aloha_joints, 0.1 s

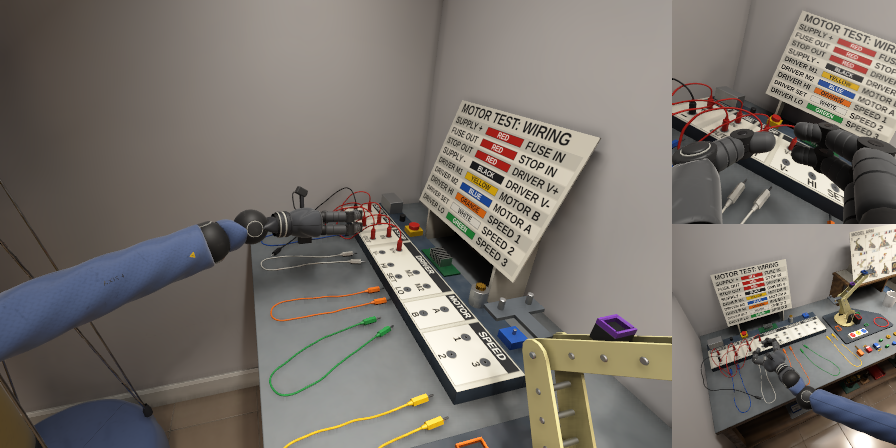R joints 9 18 -36 92 28 -17 90, 890 -130 133, 99 6 -14, 10 -95 30, 19, tips 0 -21 158, 15 20 160, -15 20 160. Torso joints 934. Base. Camera 543 -840 538, 34 81 -47, 92 -39 0
[0.148, 0.314, -0.630, 1.605, 0.489, -0.288, 1.572, 0.12, 0.000, -0.021, 0.158, 0.015, 0.020, 0.160, -0.015, 0.020, 0.160, 0.934, 0.000, 0.000, 0.000]

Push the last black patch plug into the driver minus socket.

[0.120, 0.287, -0.677, 1.729, 0.570, -0.573, 1.361, 0.13, 0.000, -0.022, 0.159, 0.015, 0.021, 0.160, -0.015, 0.020, 0.160, 0.934, 0.000, 0.000, 0.000]
